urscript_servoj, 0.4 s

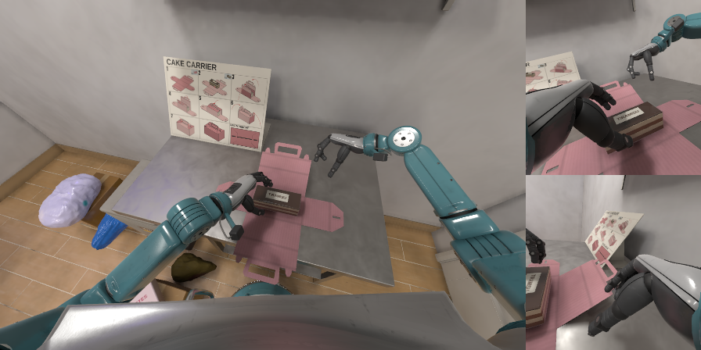R joints 32 40 -19 92 87 -62 -13, 518 -203 99, -12 55 -83, 84 50 21, 46, tips 15 -12 123, 21 54 126, 5 43 106. L joints 13 24 -43 129 13 -53 45, 389 -15 89, 11 -58 -81, -91 27 -31, 69, tips 15 -5 124, 21 -88 126, 4 -88 125. Torso joints 298. Base. Head -2 54. Camera 145 -2 543, 58 -2 -81, -3 -100 0
servoj([0.5578, 0.7024, -0.3392, 1.5986, 1.5225, -1.0786, -0.2278]) # right
rq_move(134) # right
set_thumb([0.015, -0.012, 0.123]) # right
set_index([0.021, 0.054, 0.126]) # right
set_middle([0.005, 0.043, 0.106]) # right
servoj([0.2249, 0.4159, -0.7441, 2.2513, 0.2210, -0.9165, 0.7843]) # left
rq_move(73) # left
set_thumb([0.015, -0.005, 0.124]) # left
set_index([0.021, -0.088, 0.126]) # left
set_middle([0.004, -0.088, 0.125]) # left
set_torso([0.298])
set_base([0.000, 0.000, 0.0000])
set_head([-0.0304, 0.9488])

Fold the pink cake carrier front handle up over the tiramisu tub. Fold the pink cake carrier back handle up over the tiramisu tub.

servoj([0.5608, 0.6052, -0.2706, 1.2332, 1.7822, -1.1815, -0.1187]) # right
rq_move(131) # right
set_index([0.021, 0.054, 0.125]) # right
set_middle([0.005, 0.046, 0.114]) # right
servoj([0.0651, 0.8878, -0.8406, 2.1711, 0.6054, 0.0411, 0.7359]) # left
set_index([0.021, -0.088, 0.125]) # left
set_base([0.000, 0.000, -0.0001])
